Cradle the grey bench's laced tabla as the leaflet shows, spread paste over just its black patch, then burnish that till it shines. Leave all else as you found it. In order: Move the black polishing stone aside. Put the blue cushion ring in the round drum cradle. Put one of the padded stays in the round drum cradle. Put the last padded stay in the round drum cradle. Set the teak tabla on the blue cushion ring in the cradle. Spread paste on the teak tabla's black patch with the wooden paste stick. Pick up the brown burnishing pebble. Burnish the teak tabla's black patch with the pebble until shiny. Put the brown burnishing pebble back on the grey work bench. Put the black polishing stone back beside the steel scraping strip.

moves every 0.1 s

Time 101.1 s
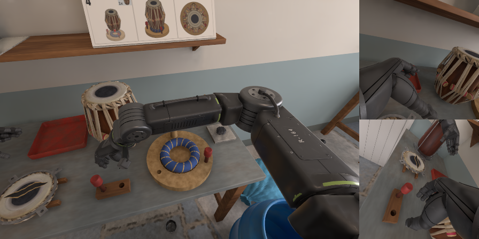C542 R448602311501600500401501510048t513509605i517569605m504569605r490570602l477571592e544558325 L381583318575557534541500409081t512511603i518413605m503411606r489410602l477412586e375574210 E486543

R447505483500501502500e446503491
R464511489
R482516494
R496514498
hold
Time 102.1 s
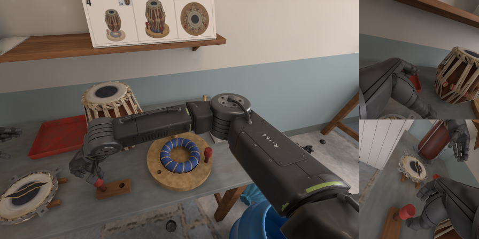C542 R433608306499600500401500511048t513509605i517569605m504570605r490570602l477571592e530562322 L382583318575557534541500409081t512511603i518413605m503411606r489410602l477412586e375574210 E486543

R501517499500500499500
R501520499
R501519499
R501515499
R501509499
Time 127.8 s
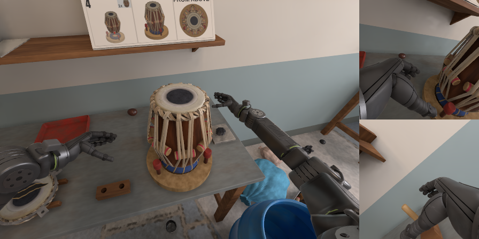C542 R542609407405508529529497596081t512489603i518589604m504589605r489590602l476587586e589596298 L448592321579559517525494403076t513505604i517417606m503417605r489416602l477416588e381590230 E486543

R503503540502513511500e444512526
R500502528501510508500e457504521
R499500515e474500512
hold
hold
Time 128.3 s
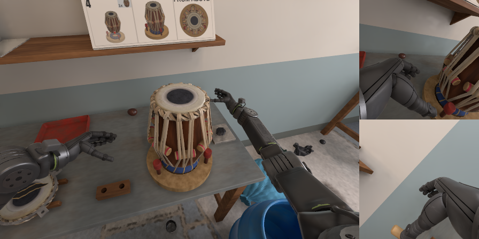C542 R543609417408500539539499592081t512489603i518589604m504589605r489590602l476587586e573599305 L448591321579558517525494403076t513505604i517417606m503417605r489416602l477416588e381590230 E486543

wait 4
R499498499
hold
L499500499
R499499499
hold
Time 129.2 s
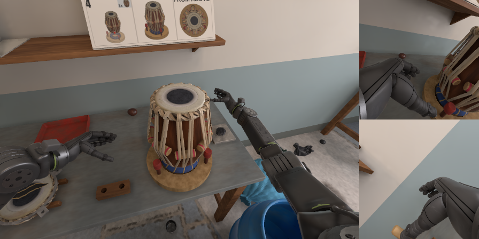C542 R543609417408500540540499592081t512489603i518589604m504589605r489590602l476587586e573599305 L448592321579558517525494403076t513505604i517417606m503417605r489416602l477416588e381590230 E486543

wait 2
Rt501501500i500501500
Rt516509502i501507497m499504499
Rt541534497i502516492m499515497r499507497l499503498
Rt550560482i504526482m500526491r498516492l496506496
Rt532576465i504525480m500529487r497521489l493512491
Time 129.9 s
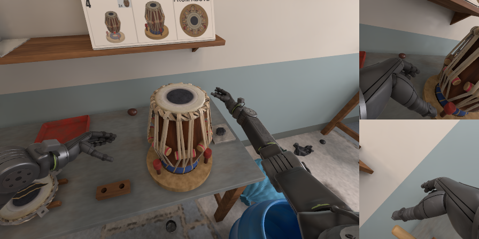C542 R543609417408500540540499592075t550516602i519603597m503603603r489597600l476588586e573599305 L447592321579558517525494403076t513505604i517417606m503417605r489416602l477416588e381590230 E486543

Rt497571461i503516486m501524484r497521486l492514488
Rm500513490l493513487
Rt485521486i501503497m500506494l496507492
Rt493506496i500494504m500498502r500501499
Rt500500501i498475510m500481511r501490506l500497502
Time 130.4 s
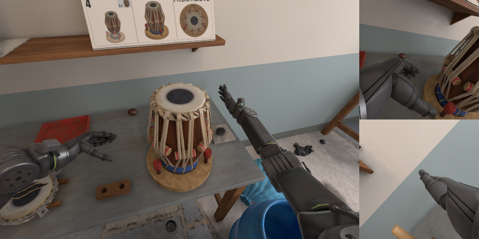C542 R543609417408500540540499592023t550586562i522617586m504626588r486617586l467603572e573599305 L447592321579558517525494403076t513505604i517417606m503417605r489416602l477416588e381590230 E486543

Rt502497503i497458506m500460512r502471511l503482511
Rt501497504i498461499m500451503r502459505l505465510
Rt501497503i499476494r502463498l505465503
Rt502498501r501475493l504474496
Rt503498501i500496497m500494497l502487495
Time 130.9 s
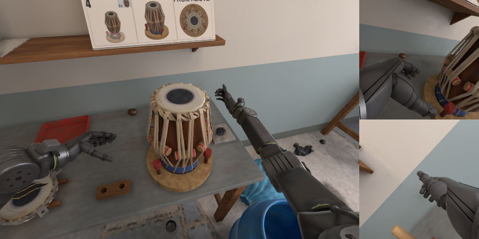C542 R543609417408500540540499592000t551583566i519570590m504574595r489571591l472565580e573599305 L447592321579558517525494403076t513505604i517417606m503417605r489416602l477416588e381590230 E486543

hold
R498499498t502498501i500498499r500499499l500496498
R491500496
R481502494499501500500l500499499
R469504493
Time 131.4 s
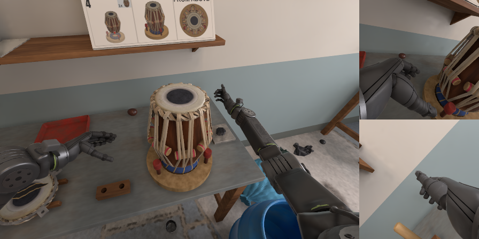C542 R540609417408500540540499592000t554580567i519567588m504571594r489566589l473557577e573600304 L447592321579558517525494403076t513505604i517417606m503417605r489416602l477416588e381590229 E486543

R461505493
R458504495
R459504497
R466503497
R474501496
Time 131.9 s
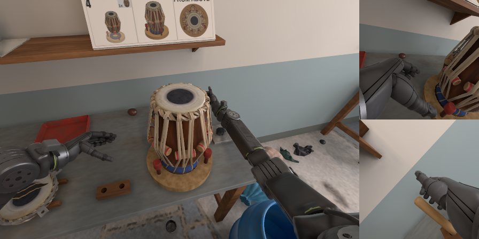C542 R523612415409500541541499591000t554580567i519567588m504571594r489566589l473558577e566604303 L447592321579558517525494403076t513505604i517417606m503417605r489416602l477416588e381590230 E486543

R483500493 L501499498
R489499491
R495499492
hold
hold
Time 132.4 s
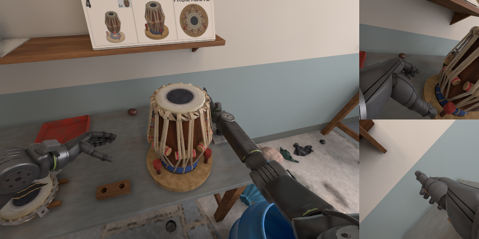C542 R518612413409500541541499591000t554580567i519567588m504571594r489566589l473558577e566606301 L448591320579558517525494403076t513505604i517417606m503417605r489416602l477416588e381590229 E486543

Ri500493496m500491495r501492496l501494496
Ri499489494m500487493r501489494l501491494
Ri499490494r501489493l501491494
Ri500491493m501490492r500490492l501492494
Ri500492492m501491491r500491492l501494493
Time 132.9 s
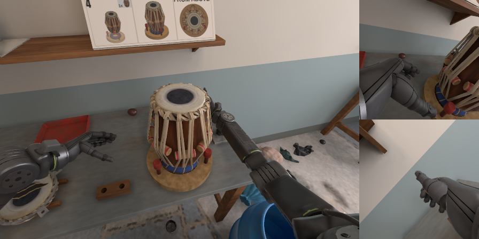C542 R518612412409500541541499591000t554580567i519557582m504559587r490555582l475549571e566606301 L448592320579558517525494403076t513505604i517417606m503417605r489416602l477416588e381590229 E486543

Ri500493492m500492491r500492491l501495493
Ri500494492m500493491r500494491l500496492
Ri500495491m500494491r500495491l499500500
Ri500495491m500494490r500495491l500501502
Ri500495491m500494490r500495490
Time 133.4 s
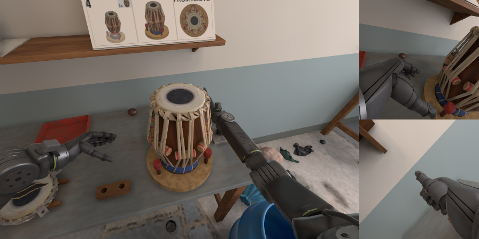C542 R518612412409500540540499591000t554580567i519546567m504546571r490543567l475543564e566606301 L448592320579558517525494403076t513505604i517417606m503417605r489416602l477416588e381590229 E486543

Ri500495491m500495490r500495490
Ri500497494r500497494l500500499
Ri500501500m500501500r500501500
Ri500500499m500500499r500501500l500499499
Rr500500499l500499499
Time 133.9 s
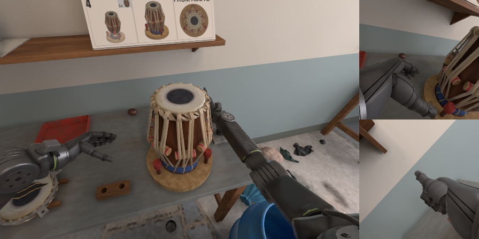C542 R518612412409500540540499591000t555580567i519543561m504543563r490540560l475544564e566606301 L448592320579558517525494403076t513505604i517417606m503417605r489416602l477416588e381590229 E486543

Ri500500499m500500498r500500499l500499498
Ri500500498m500500498r500500499l500499498
Rr500500499
Ri500500498m500500497r500500498l500499499
Ri500500498r500500498
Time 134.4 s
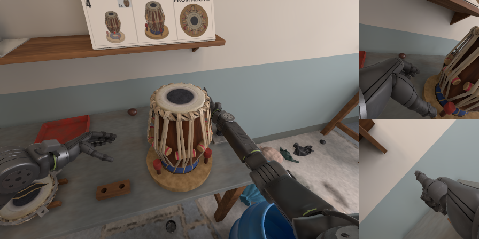C542 R518612412409500540540499591000t555580567i519542559m504542560r490540558l475543562e566606301 L448592320579558517525494403076t513505604i517417606m503417605r489416602l477416588e381590229 E486543

Ri500500498m500500497r500500498
Ri500500498r500500498l500499499
Ri500500498m500500497r500500498
Ri500500498r500500498
Ri500500498r500500498l500499499
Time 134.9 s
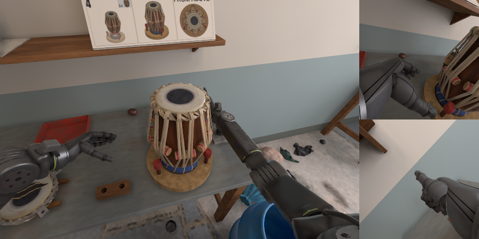C542 R518612412409500540540499591000t555580567i519541557m504541558r490539555l475542562e566606301 L448592320579558517525494403076t513505604i517417606m503417605r489416602l477416588e381590229 E486543

Ri500500498m500500497
R500499500i500500498r500500498
R498498504500500501500
R496496509501500501500i500500498m500500497r500500498l500499499
R495495512502501502500r500500498
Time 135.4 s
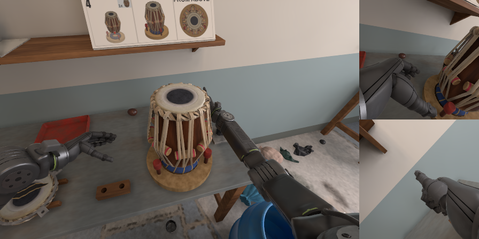C542 R518612414408499540540499592000t555580567i519541555m504540556r490538554l475541561e564605303 L448591320579558517525494403076t513505604i517417606m503417605r489416602l477416588e381590229 E486543

R494494513503501501500i500500498
R494494512503501501500m500500498r500500498l500499499
R495493509503500501500i500500498m500500498
R497491505503500501500m500500498
R499490501503500501500m500501498r500500498l500500499
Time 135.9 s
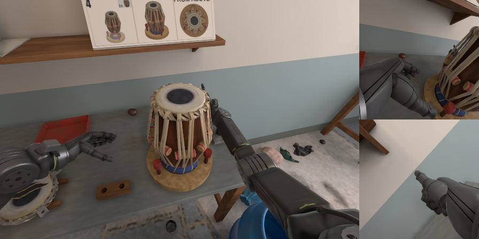C542 R516609419409496541541496591000t555580567i519540554m504539553r490537552l475540560e556602307 L448591320579558517525494403076t513505604i517417606m503417605r489416602l477416588e381590229 E486543

R500486499i501500498m500501497
R501482497r500501498
R503475494r500501498l500500499
R506471487502498500500i500500498m500501497e534499494
R513476472502496500500e546504484
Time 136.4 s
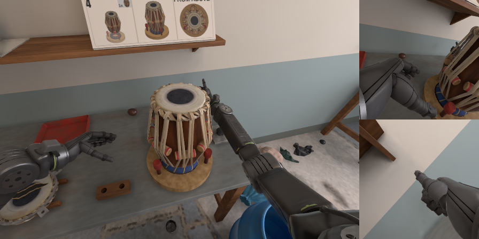C542 R516601417409495541541495591000t555580567i519539553m504538552r490536551l475540558e562602306 L448592320579558517525494403076t513505604i517417606m503417605r489416602l477416588e381590229 E486543

R519486458503493501500r500501498l500500499e551509473
R523492447503490501500i500500498m500501497e551513464
R526494443504489502500e547513460
R527495441504489501500r500501498l500500499
R526496441504489502500i500500498m500501497
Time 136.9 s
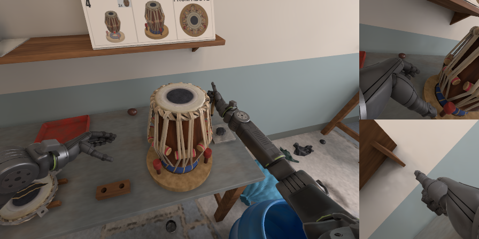C542 R524597399405493531532492595000t556579567i519539552m504537551r490536550l475540557e584606291 L448591320579558517525494403076t513505604i517417606m503417605r489416602l477416588e381590230 E486543

R525499444504489502500
R522504451504490502500r500501498l500500499
R516516467503493501500i500500498m500501497e498517471
R509525482
R503526493r499501498l500500499
